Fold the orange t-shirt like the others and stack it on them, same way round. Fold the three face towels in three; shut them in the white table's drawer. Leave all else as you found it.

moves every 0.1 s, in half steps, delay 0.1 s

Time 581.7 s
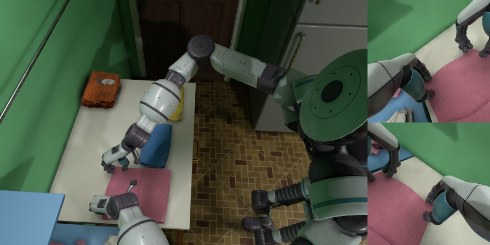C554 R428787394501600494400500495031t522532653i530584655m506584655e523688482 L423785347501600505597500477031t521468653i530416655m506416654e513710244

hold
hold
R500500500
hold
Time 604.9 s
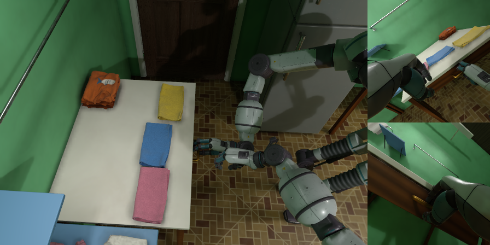C554 R525815434415552506448414503033t521531653i530585654m506585654e609745522 L549763388474596508594527477025t521464654i529419655m506420655e631703270

hold
Rt500503500i500499500m500499500
Rt500506500i500496500m500495500
hold
Rt500504500i500496500m500495500
Rt500504500i500495500m500495500
Rm500495500
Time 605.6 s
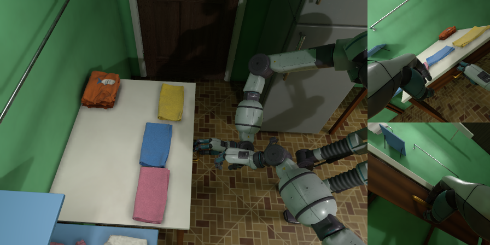C554 R525815434415552506448414503022t521537653i530580654m506579654e609745522 L549763388474596508594527477025t521464654i529419655m506420655e631703270

Rt500504500i500495500m500495500
Rt500504500i500495500m500495500
Rt500504500i500495500m500495500
Rt500504500i500495500m500495500
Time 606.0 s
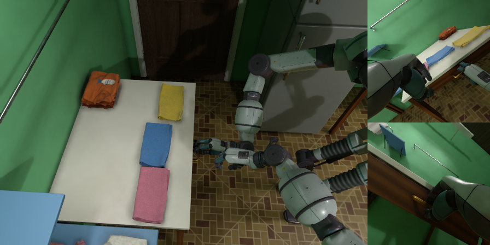C554 R525815434415552506448414503011t521542653i530574655m506573654e609745522 L549763388474596508594527477025t521464654i529419655m506420655e631703270

Rt500499500i500495500m500495500
Ri500495500m500495500
Ri500494500m500500499
Rt500507499i500497499m500498499
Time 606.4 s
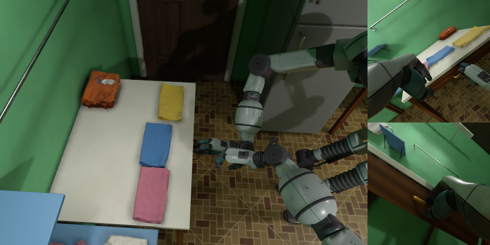C554 R525815434415552506448414503007t521541653i530569655m506568655e609745522 L549763388474596508594527477025t521464654i529419655m506420655e631703270

Rt501517495i499491496m501495497
R502500499t503525491i499485493m501491496
Rt503526490i499484492m501491495
Ri500483493m500491496
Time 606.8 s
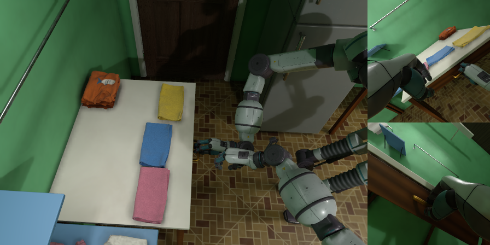C554 R525815434415552506448415503001t522546652i530567654m506567654e609745522 L548763388474596508594527477025t521464654i529419655m506420655e631703270

Rm500491496
hold
Ri498485493
hold
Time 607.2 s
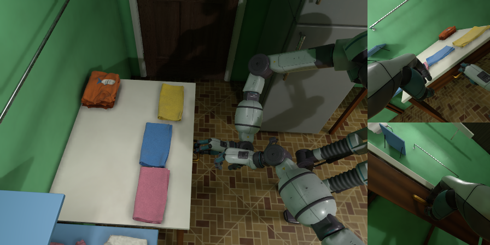C554 R525816434415552506448415503000t522547652i531565654m506565653e609745522 L548763388474596508594527477025t521464654i529419655m506420655e631703270

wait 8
R508494498
R512494497
R520494497
R526494497
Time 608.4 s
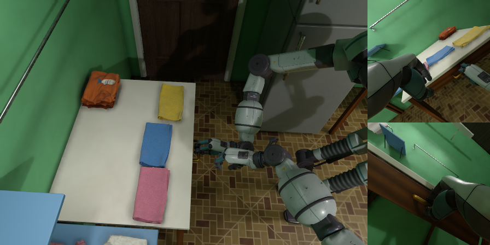C554 R526816434415552506448415503000t522547652i531565653m506564653e609746523 L548763388474596508594527477025t521464654i529419655m506420655e631703270

R532494496
R534494495
R534494497
R536494497
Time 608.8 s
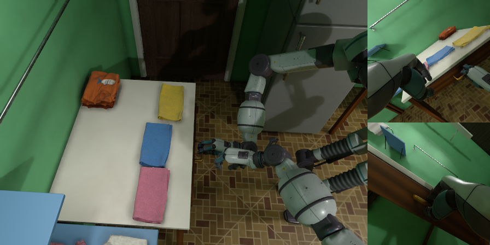C554 R531816434415552506448415503000t522547652i531565653m506564653e611747524 L548763388474596508594527477025t521464654i529419655m506420655e631703270

R536494497
R536494495
R534494495
R534496495
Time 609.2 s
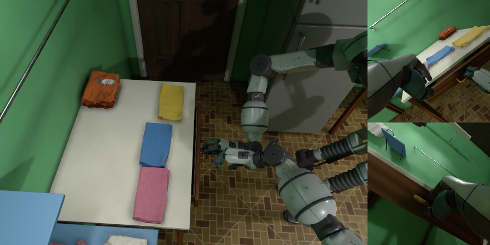C554 R537815433415552506448415503000t522547652i531565653m506564653e612749525 L548763388474596508594527477025t521464654i529419655m506420655e631703270

R536496497
R538496496
R536494497
R536494497
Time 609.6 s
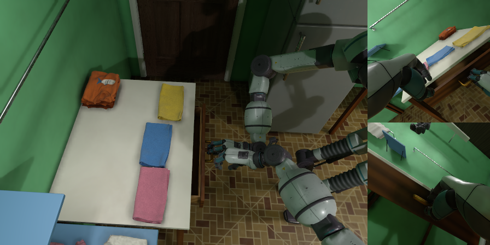C554 R544816433415552506448415503000t522548652i531565653m506564653e615751527 L548763388474596508594527477025t521464654i529419655m506420655e631703270

R534496497
R536496495
R536494495
R536494497
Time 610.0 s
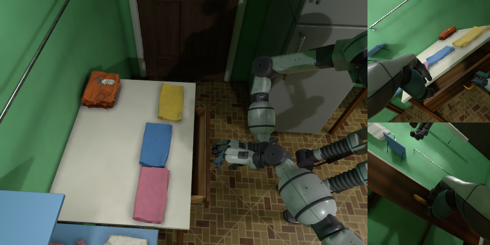C554 R549816432415552506448415503000t522548652i531565653m506564653e617753528 L548763388474596508594527477025t521464654i529419655m506420655e631703270

R536494497
R536496497
R536496497
R536494497
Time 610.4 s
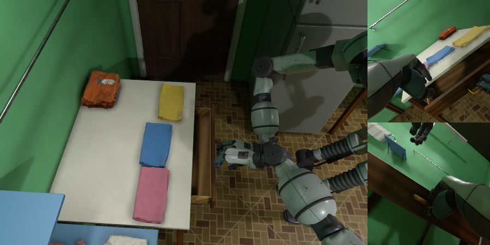C554 R556815432415552506448415503000t522548652i531565653m506564653e619755529 L548763388474596508594527477025t521464654i529419655m506420655e631703270

R536494495
R534496495
R536496497
R536496497
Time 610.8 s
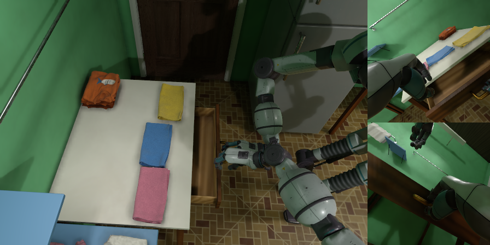C554 R563815431415552506448415504000t522549652i531565653m506563653e622758530 L548763388474596508594527477025t521464654i529419655m506420655e631703270

R536496497
R536496497
R536496497
R534496495
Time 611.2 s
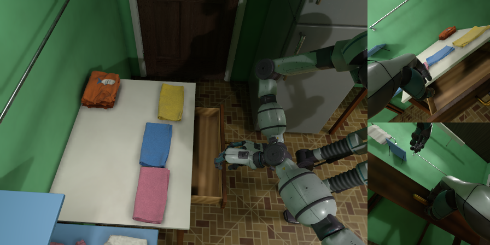C554 R569815431415552506448415504000t522549652i531565653m506563653e624760530 L548763388474596508594527477025t521464654i529419655m506420655e631703270

R528496497
R524496498
R518496497
hold
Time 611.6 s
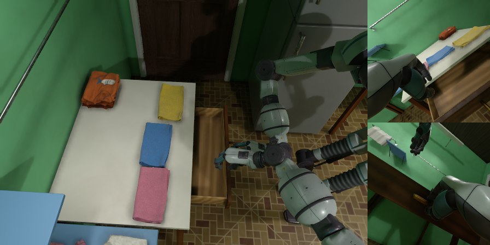C554 R574815431415552506448415504000t522549652i531565653m506563653e626761530 L548763388474596508594527477025t521464654i529419655m506420655e631703270

hold
hold
R508496498
R512496499
R516494498
